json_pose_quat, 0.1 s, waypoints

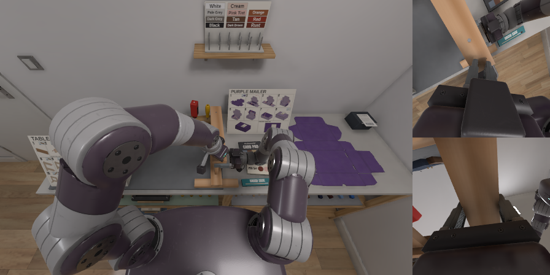R 417 -62 156, 1 100 1, -100 1 5, 70. L 344 -59 311, 26 -24 -94, -63 -78 3, 17. Base. Head -1 53. Camera 14 -2 870, 60 -1 -80, -2 -100 0
{"right": {"position": [0.417, -0.062, 0.156], "rotation": [0.492, -0.481, 0.513, 0.513], "gripper": 0.070}, "left": {"position": [0.344, -0.059, 0.311], "rotation": [0.073, 0.929, -0.324, 0.163], "gripper": 0.017}, "base": [0.000, 0.000, 0.000], "head": [-0.022, 0.925]}

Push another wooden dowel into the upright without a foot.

{"right": {"position": [0.417, -0.062, 0.155], "rotation": [0.501, -0.487, 0.507, 0.505], "gripper": 0.060}, "left": {"position": [0.342, -0.059, 0.299], "rotation": [0.068, 0.931, -0.325, 0.155]}, "head": [-0.014, 0.923]}
